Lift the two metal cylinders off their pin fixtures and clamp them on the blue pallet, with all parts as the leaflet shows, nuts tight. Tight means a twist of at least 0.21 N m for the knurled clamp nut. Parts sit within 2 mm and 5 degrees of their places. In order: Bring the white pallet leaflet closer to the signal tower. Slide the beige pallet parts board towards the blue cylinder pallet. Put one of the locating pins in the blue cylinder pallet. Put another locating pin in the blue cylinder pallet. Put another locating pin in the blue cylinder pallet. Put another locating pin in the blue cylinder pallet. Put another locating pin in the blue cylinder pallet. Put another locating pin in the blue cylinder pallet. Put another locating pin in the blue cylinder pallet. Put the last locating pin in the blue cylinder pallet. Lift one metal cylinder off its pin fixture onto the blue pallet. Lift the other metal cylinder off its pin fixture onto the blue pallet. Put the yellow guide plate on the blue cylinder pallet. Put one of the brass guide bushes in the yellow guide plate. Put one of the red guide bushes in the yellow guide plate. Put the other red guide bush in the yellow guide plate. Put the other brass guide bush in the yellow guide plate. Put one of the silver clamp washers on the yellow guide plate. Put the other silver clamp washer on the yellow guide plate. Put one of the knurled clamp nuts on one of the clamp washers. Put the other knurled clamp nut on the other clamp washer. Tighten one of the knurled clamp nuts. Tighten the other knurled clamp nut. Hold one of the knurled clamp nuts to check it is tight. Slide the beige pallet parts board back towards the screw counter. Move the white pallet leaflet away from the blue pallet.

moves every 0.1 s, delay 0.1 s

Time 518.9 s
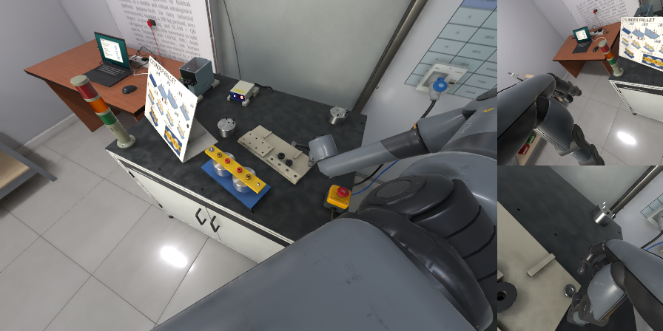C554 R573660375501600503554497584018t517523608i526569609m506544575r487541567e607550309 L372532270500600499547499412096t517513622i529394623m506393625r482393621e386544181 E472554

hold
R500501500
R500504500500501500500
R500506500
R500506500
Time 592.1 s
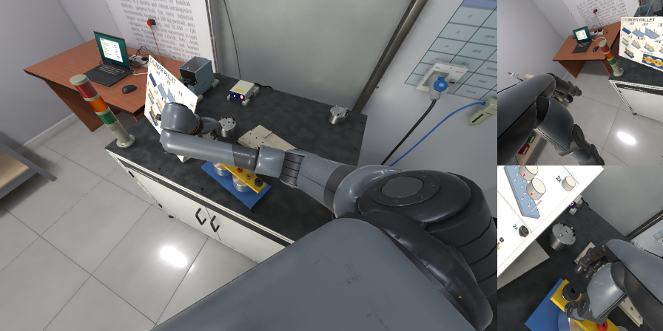C554 R467632375501600500553500585049t516513623i526578624m506579624r487542562e537599319 L372532270500600499547499412096t517513622i529394623m506393625r482393621e386543181 E472554

R504496489500482500500
R504498488500481500500
R504498488500482500500
R504498488500482500500
R504498488499482500500
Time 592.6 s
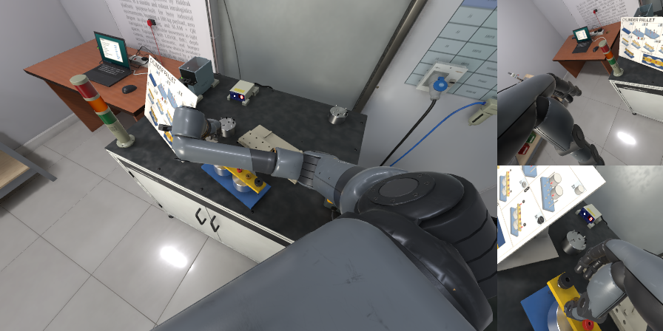C554 R469630370501600501522499597049t517514623i526579624m506579624r487541566e549601319 L372532270500600499547499412096t517513622i529394623m506393625r482393621e386543181 E472554

R504499488499481500500
R504499489500482500500e525496500
R505499489500482500500
R505499489500482500500
R504499489500482501500
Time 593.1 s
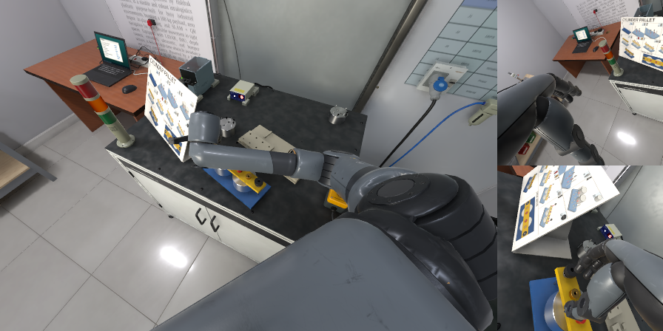C554 R471629363501600501488499599049t517514623i526579624m506579624r487541566e561600318 L372532270500600499547499412096t517513622i529394623m506393625r482393621e386543181 E472554

R504500489499482501500
R504500489500482500500
R504499488500482500500
R505499488500482500500
R506500489500482500500
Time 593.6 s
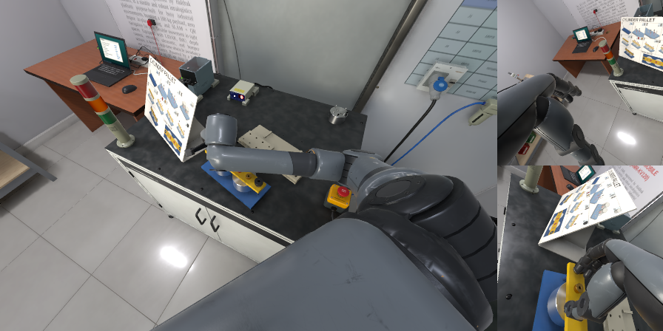C554 R473629358500600501458499591049t517514623i526579624m506579624r487541566e572597317 L372532270500600499547499412096t517513622i529394623m506393625r482393621e386543181 E472554

R506500490499481500500
R506500490499482500500e519486500
R506499490500482500500
R507500490500482500500
R507500490500482501500
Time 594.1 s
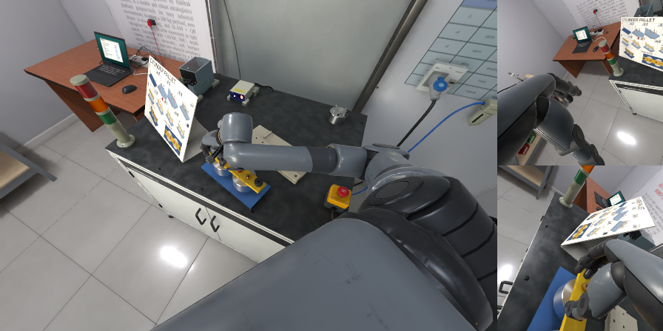C554 R476629351500600501428500569049t517514623i526579624m506579624r487541566e582591316 L372532270500600499547499412096t517513622i529394623m506393625r482393621e386544181 E472554

R508500490499481501500
R508499491499482500500
R509499492500482500500
R509500492500482500500
R509500493500482500500
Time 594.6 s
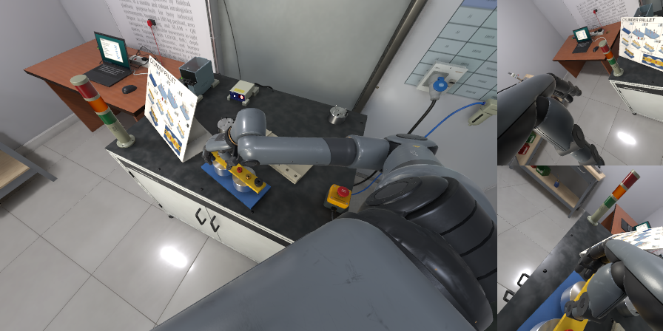C554 R480628346500600501409499540049t517514623i526579624m506579624r487541566e591583316 L372532270500600499547499412096t517513622i529394623m506393625r482393621e386544181 E472554

R509499493500482500500
R510499493499481500500
R510500494499481500500
R511500495500482500500
R511500495500482499500
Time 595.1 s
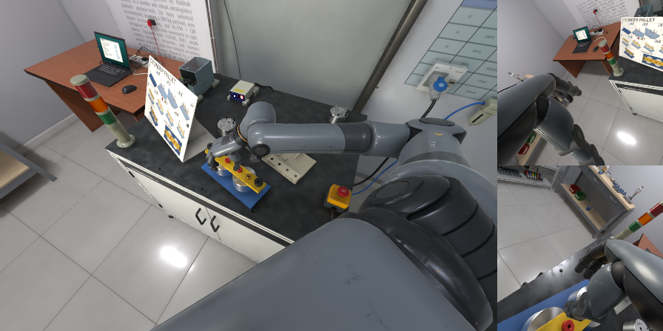C554 R485628343499600501401499510049t517514623i526579624m506579624r487541566e595573317 L372532270500600499547499412096t517513622i529394623m506393625r482393621e386544181 E472554

R511500495500482499500
R511500495500481500500
R512500496500481500500
R512500497500482499500
R512500497499482499500
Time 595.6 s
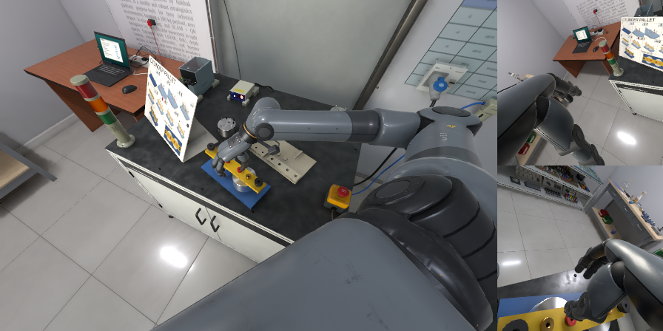C554 R491628340499600501404500473049t517514623i526579624m506579624r487541566e597567318 L372532270500600499547499412096t517513622i529394623m506393625r482393621e386544181 E472554

R512500497499482500500
R512499497500481500500
R512499497500481500500
R511500498500482500500
R511501498500482499500
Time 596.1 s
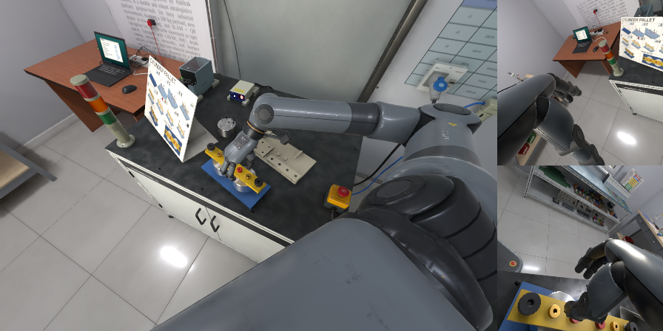C554 R497628338499600501417500445049t517514623i526579624m506579624r487541566e596567319 L372532270500600499547499412096t517513622i529394623m506393625r482393621e386544181 E472554

R512501498500482499500
R512501497500481499500
R512501497500482499500
R512501498500482499500
R512501497500482500500
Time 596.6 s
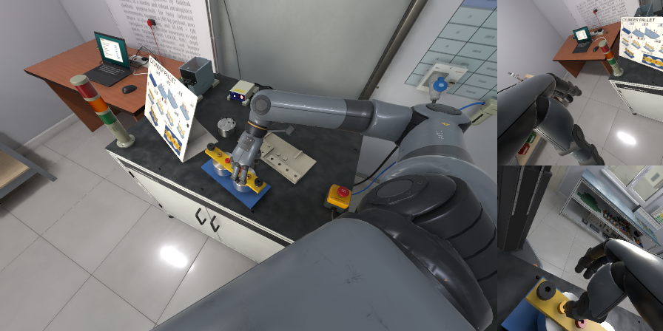C554 R504628337500600501443500418049t517514623i526579624m506579624r487541566e594568320 L372532270500600499547499412096t517513622i529394623m506393625r482393621e386544181 E472554

R512501497500482500500
R512502498500482499500
R511503498500482499500
R509506498500484500500
R507509498500488500500
